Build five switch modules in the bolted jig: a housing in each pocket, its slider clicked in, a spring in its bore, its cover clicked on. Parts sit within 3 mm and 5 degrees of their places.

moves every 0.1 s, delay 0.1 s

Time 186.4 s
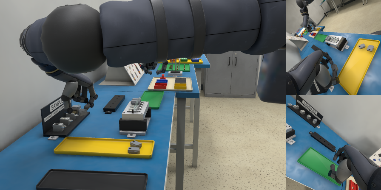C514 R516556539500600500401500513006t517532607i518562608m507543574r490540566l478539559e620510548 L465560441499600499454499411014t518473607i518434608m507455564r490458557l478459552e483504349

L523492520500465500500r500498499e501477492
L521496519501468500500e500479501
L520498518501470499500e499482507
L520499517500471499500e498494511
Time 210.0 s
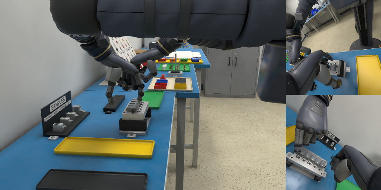C514 R500556484483599498402484514000t521544581i517547624m506543574r490541567l478539559e587523541 L491556449501600497418499443050t517498624i515409625m507457574r490460566l479461558e481495359

R500511496 L485499470500455500500t499500500
R500508500 L485499470500456500500t499501500l500500501e515485446
R501508500 L485500469501456500500e518483452
R501509500500500501500 L485499470501457501500t499500500
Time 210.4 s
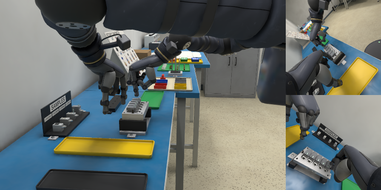C514 R500561482483599498402483514000t521544581i517547624m506543574r490541567l478539559e587526540 L484556435502600498471499404051t516498625i515408625m507457574r490460566l479461559e488489335

R500510500 L486500472500460501500
R501512501 L487500474500461500500e516499472
R500516501 L485501474500460500500e515514471
R500517500i500503501 L483500473499458500500e512517478
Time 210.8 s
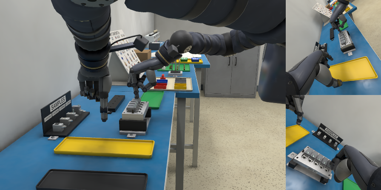C514 R500562482480598498403481514000t521544581i518546624m506543574r490541567l478539559e588527540 L479556422502600501531500405051t515498625i515408625m507457574r490460566l479461560e495489321

R501517500500500497500i500503501 L482501472499456500500
L482501473499455501500
Ri499503501 L484501476499455501500
Ri499504501 L486500481499458500500e493498510
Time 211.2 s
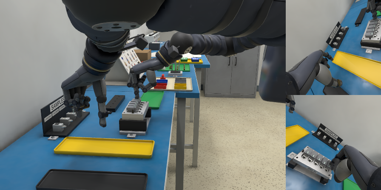C514 R500562482480598498403480514000t521543581i518545624m506543574r490541567l478539559e588527540 L472556410500600501583500444051t515498625i515408625m507457574r490460566l479461560e498493316

R501517500 L488501485499465500500e491496514
L491501488498476500500
L493501492498489500500
Ri499505502 L495501496499497500500
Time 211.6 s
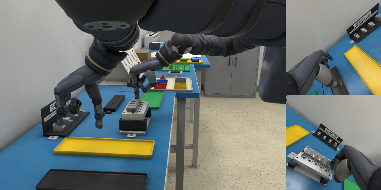C514 R500562482480598498403480514000t521543581i518544623m506543574r490541567l478539559e588527540 L469556403500600501599500486051t515498625i515408625m507457574r490460566l479461560e496492319

Ri499506502
hold
Ri499506502
Ri499507502
hold
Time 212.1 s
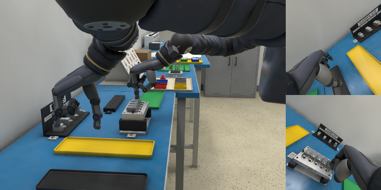C514 R500562482480598498403480514000t521543581i518545624m506543574r490541567l478539559e588527540 L468556402499600500599501487051t515498625i515408625m507457574r490460566l479461560e496492319

Ri499507502
Ri499508502 L496502501
L495502502
hold
hold
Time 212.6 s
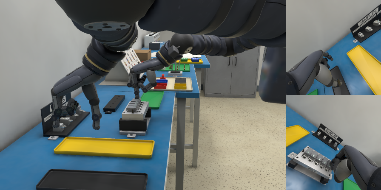C514 R500562482480598498403480514000t521543581i518546624m506543574r490541567l478539559e588527540 L467556403499600500599501487051t515498625i515408625m507457574r490460566l479461560e496492320

R500515500
R500506500i498509502
R499497498
R498493492i498509502
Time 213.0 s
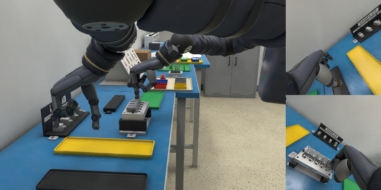C514 R500562482482598498403483514000t521543581i517549625m506543574r490541567l478539559e587527540 L467556403500600500599500487051t515498625i515408625m507457574r490460566l479461560e496492320

R498493485i499504501
R499498486i500499500
R500505492i500498499 L501500499
R500510497
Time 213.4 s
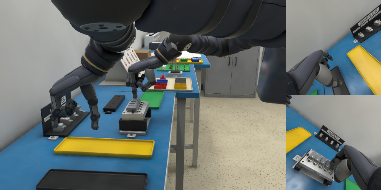C514 R499561477482598498402483514000t521544581i517549625m506543574r490541567l478539559e583528537 L467556402500600500599500487051t515498625i515408625m507457574r490460566l479461560e496492319

R500512499i500499500
R501514500
R501517500i500499500
R501518500
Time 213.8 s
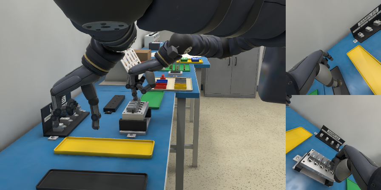C514 R499562477480598498403480514000t521544581i517546624m506543574r490541567l478539559e584529537 L467556402499600500599501487051t515498625i515408625m507457574r490460566l479461560e496492319

Ri500502501
hold
hold
R501507500
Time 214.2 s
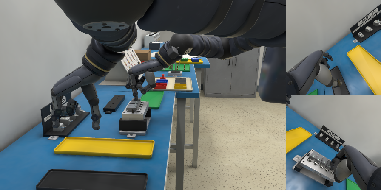C514 R499562477480598498403480514000t521544581i518546624m506543574r490541567l478539559e584529537 L467556403499600500599501487051t515498625i515408625m507457574r490460566l479461560e496492319

R499497499i499503501e494493500
R497493491i499502501
R498493484
R500499486i500499500
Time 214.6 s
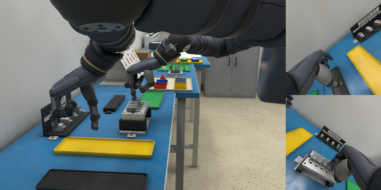C514 R498560473482598498402483514000t521544581i517549625m506543574r490541567l478539559e579528536 L467556403500600500599500487051t515498625i515408625m507457574r490460566l479461560e496492319

R500505492i500499500
R499510497
R499512500
R501514500
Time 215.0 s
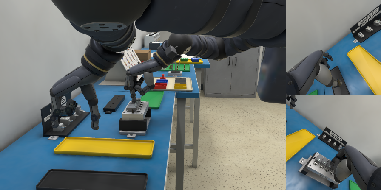C514 R498562471481598498403482514000t521544581i517546624m506543574r490541567l478539559e578530534 L467556403500600500599500487051t515498625i515408625m507457574r490460566l479461560e496492319

R501517500
R501518500
Ri500503501
hold
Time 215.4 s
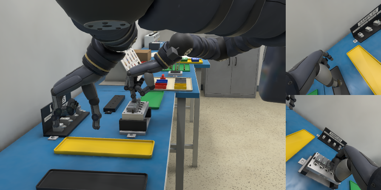C514 R498562471480598498403480514000t521544581i518546624m506543574r490541567l478539559e579530534 L467556403499600500599501487051t515498625i515408625m507457574r490460566l479461560e496492319

Ri499504501
Ri499503501
hold
R501516500i500502501
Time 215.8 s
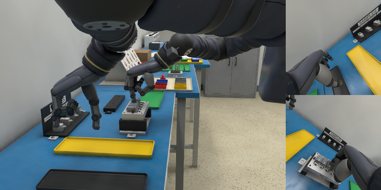C514 R498562471479598498403480514000t521544581i518546624m506543574r490541567l478539559e579531534 L467556402499600500599501487051t515498625i515408625m507457574r490460566l479461560e496492319

R500507500i499504501
R499498498i499505501
R498494491e489495496
R498493485e485496493
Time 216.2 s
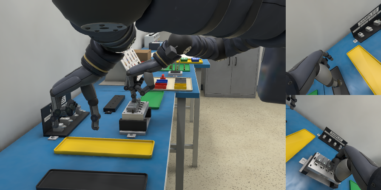C514 R498561469482598498402483514000t521544581i517547624m506543574r490541567l478539559e576529533 L467556403500600500599500487051t515498625i515408625m507457574r490460566l479461560e496492319

R500498486i500502501
R500505492
R500510498i500501500
R500512501
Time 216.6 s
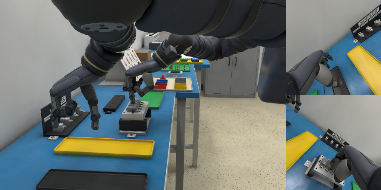C514 R497562465482598498403482514000t521544581i517548625m506543574r490541567l478539559e573531531 L467556403500600500599500487051t515498625i515408625m507457574r490460566l479461560e496492319

R501514501
R502517501i499502501
R502518501i499504501
Ri499503501
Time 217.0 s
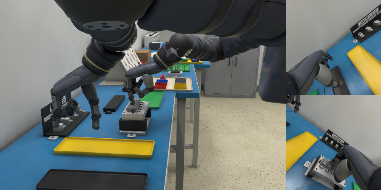C514 R497562465480598498403480514000t521544581i517547624m506543574r490541567l478539559e574531531 L467556402499600500599501487051t515498625i515408625m507457574r490460566l479461560e496492319

Ri500501500
R500517501i500501500
Ri500501500
Ri500501500
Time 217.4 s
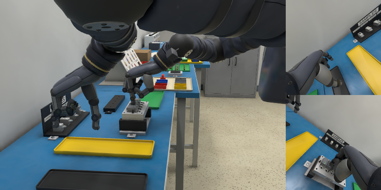C514 R497562465480598498403480514000t521543581i518545623m506543574r490541567l478539559e574532531 L467556402500600500599500487051t515498625i515408625m507457574r490460566l479461560e496492319

hold
hold
hold
R501506500i499502501
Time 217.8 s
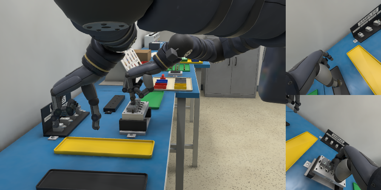C514 R497562465480598498403480514000t521543581i518545623m506543574r490541567l478539559e574532531 L467556402499600500599500487051t515498625i515408625m507457574r490460566l479461560e496492319

R500497499i499503501
R498493492i499504501
R499493486
R500498487i500502501
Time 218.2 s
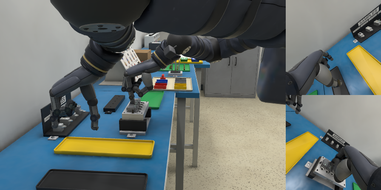C514 R497560462483598498402483514000t521543581i517546624m506543574r490541567l478539559e570531529 L467556403500600500599500487051t515498625i515408625m507457574r490460566l479461560e496492319

R500505492e495500496
R500510497
R500512500
R501514501
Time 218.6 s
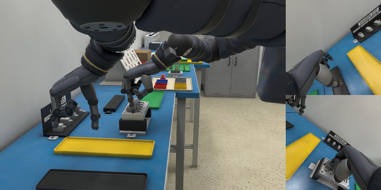C514 R496562460481598498403482514000t521544581i518546624m506543574r490541567l478539559e569532528 L467556403500600500599500487051t515498625i515408625m507457574r490460566l479461560e496492319

R502517500
R501517500i499502501
Ri499503501
hold
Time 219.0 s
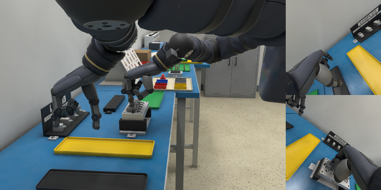C514 R497562460480598498403480514000t521544581i518546624m506543574r490541567l478539559e570532528 L467556403499600500599501487051t515498625i515408625m507457574r490460566l479461560e496492319

R501517501
Ri499504501
R501516501i499505501
R501509501
R501500501i499503501
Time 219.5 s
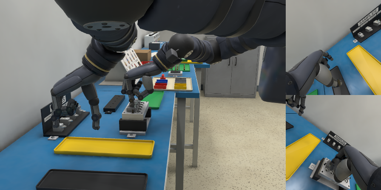C514 R497562460481598498403481514000t521543581i517546624m506543574r490541567l478539559e570532528 L467556403500600500599500487051t515498625i515408625m507457574r490460566l479461560e496492319

R500492501i499503501
R500484501i499505502
R501475500500500499500i499502501
R502470502500500497500e491480502
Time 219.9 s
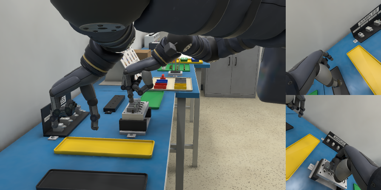C514 R497556460483599498402483514000t521544581i517550625m506543574r490541567l478539559e568529528 L467556403500600500599500487051t515498625i515408625m507457574r490460566l479461560e496492319

R503465510500500496500i500498499e495475507
R507465520501500496500e504475513
R515478536501500495500
R522492549500500495500i500502501
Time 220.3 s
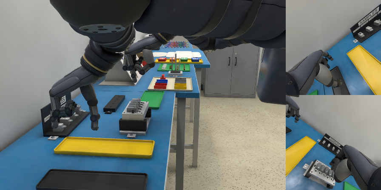C514 R500543469489599499402489514000t521543581i518545624m506543574r490541567l478539559e571519533 L467556402500600500599500487051t515498625i515408625m507457574r490460566l479461560e496492319

R525500554500500495500i500502501
R524501553501500495500
R520500547501500496500
R516500540501500496500e540489514
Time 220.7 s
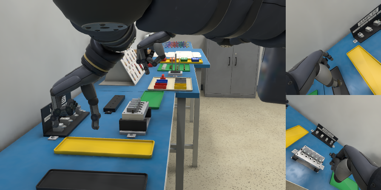C514 R511542492496600500401496514000t521544581i518547624m506543574r490541567l478539559e592517544 L467556403500600500599500487051t515498625i515408625m507457574r490460566l479461560e496492319

R514500533500500496500
R511500527500500497500
R508501519
R505501512
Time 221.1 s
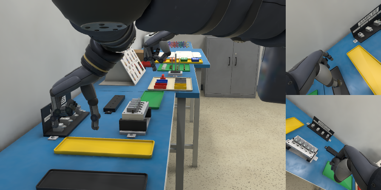C514 R516542504500600500401500514000t521544581i518547624m506543574r490541567l478539559e604513547 L467556403500600500599500487051t515498625i515408625m507457574r490460566l479461560e496492319

R503500505
hold
R500500500
hold
Ri499501500
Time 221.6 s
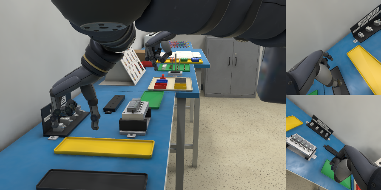C514 R517542505500600500401500514000t521544581i518547624m506543574r490541567l478539559e605513547 L467556403500600500599500487051t515498625i515408625m507457574r490460566l479461560e496492319

R500500500t500501508i499509503m500500504r500499500
Rt498492529i499528505m499502520r500498513l501498506
Rt496468543i500546503m498522542r499511540l500500526
Rt495449534i502546499m498555545r498542553l497525546
Rt497454516i505532496m499554530r498567540l493555541
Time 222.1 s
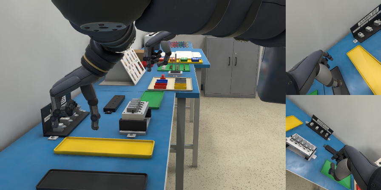C514 R517542505500600500401500514043t517518623i517588628m504563616r489549605l478539586e605513547 L467556403500600500599500487051t515498625i515408625m507457574r490460566l479461560e496492319

Rt498470500i504518496m500541510r499551517l493560519
Rm500519500r500529501l498539499
Rr500511498l501515494
Rl501509495
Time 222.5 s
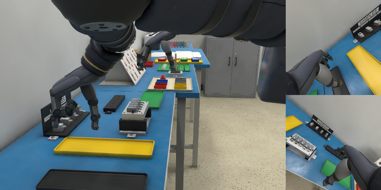C514 R517542505500600500401500514096t515488623i521605625m504605626r488604622l472598606e605513547 L467556403500600500599500487051t515498625i515408625m507457574r490460566l479461560e496492319

hold
Rl500504498
hold
hold
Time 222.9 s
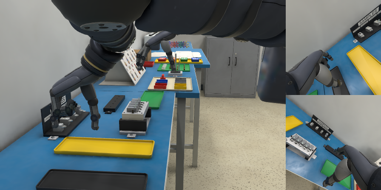C514 R517542505500600500401500514096t515488623i521605625m504606625r488607621l472604602e605513547 L467556403500600500599500487051t515498625i515408625m507457574r490460566l479461560e496492319

Rl500501500
hold
hold
hold
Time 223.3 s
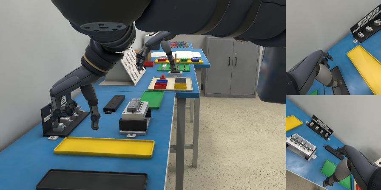C514 R517542505500600500401500514096t515488623i521605625m504606625r488607621l473603603e605513547 L467556403500600500599500487051t515498625i515408625m507457574r490460566l479461560e496492319

hold
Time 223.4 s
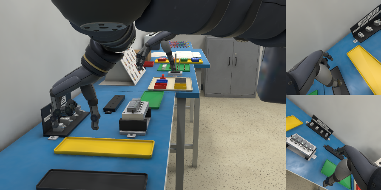C514 R517542505500600500401500514096t515488623i521605625m504606625r488607621l473603603e605513547 L467556403500600500599500487051t515498625i515408625m507457574r490460566l479461560e496492319

hold
hold
hold
hold
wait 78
done
